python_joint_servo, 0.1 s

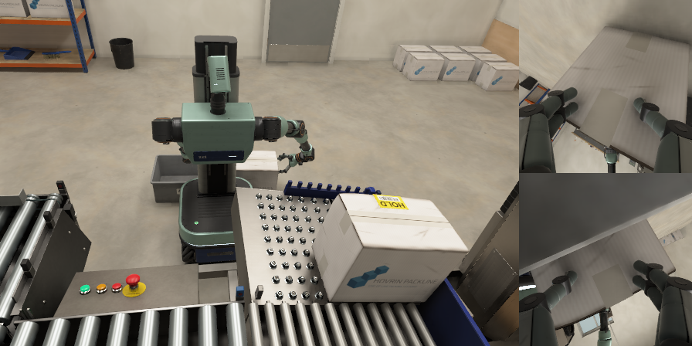R joints -61 -7 35 89 -58 86, -393 46 216, -15 89 -42, -92 3 38, 80, tips 0 -50 146, 12 47 147, -12 47 146. L joints -64 35 39 -77 67 -89, -367 422 216, -41 -64 -65, 90 -16 -40, 80, tips 0 50 145, 12 -48 146, -12 -47 146. Torso joints 215. Camera 1452 -63 1613, -77 15 -62, 14 99 7
right.servo_j([-1.067, -0.124, 0.613, 1.554, -1.010, 1.503])
right.gripper.move(0.080)
right.move_thumb(0.000, -0.050, 0.146)
right.move_index(0.012, 0.047, 0.147)
right.move_middle(-0.012, 0.047, 0.146)
left.servo_j([-1.121, 0.609, 0.688, -1.344, 1.172, -1.561])
left.gripper.move(0.080)
left.move_thumb(0.000, 0.050, 0.145)
left.move_index(0.012, -0.048, 0.146)
left.move_middle(-0.012, -0.047, 0.146)
torso.move(0.215)

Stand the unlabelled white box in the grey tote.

right.servo_j([-1.030, -0.148, 0.546, 1.569, -1.006, 1.471])
right.gripper.move(0.079)
right.move_thumb(0.000, -0.048, 0.146)
right.move_index(0.012, 0.047, 0.146)
right.move_middle(-0.012, 0.048, 0.148)
left.servo_j([-1.098, 0.582, 0.665, -1.369, 1.188, -1.571])
left.gripper.move(0.079)
left.move_thumb(0.000, 0.048, 0.146)
left.move_index(0.012, -0.047, 0.146)
left.move_middle(-0.012, -0.047, 0.147)
torso.move(0.235)
